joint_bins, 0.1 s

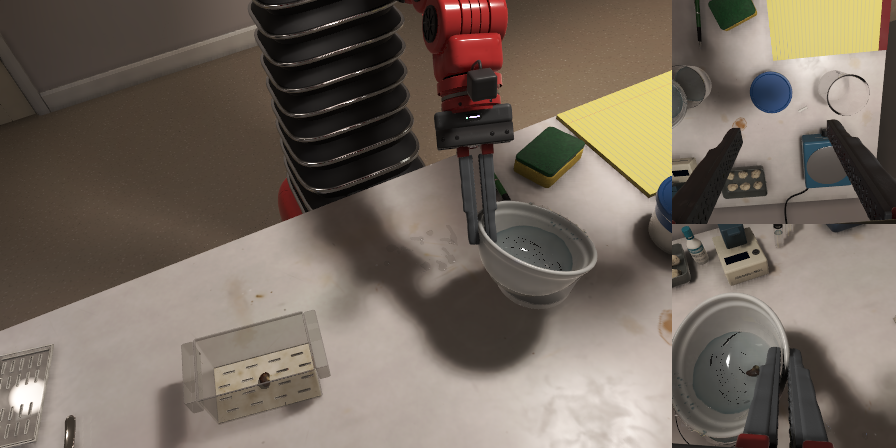R joints -1 6 -25 25 -63 -23 -158, 678 -113 135, 67 -25 -70, -44 -89 -10, 6. L joints 32 36 -17 2 12 -37 5, 700 224 349, 0 0 -100, 0 100 0, 80. Torso joints 720. Camera 989 -363 619, -63 17 -76, 38 92 -11

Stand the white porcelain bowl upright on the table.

133 128 127 128 134 126 126 0 128 128 128 128 128 128 128 255 128
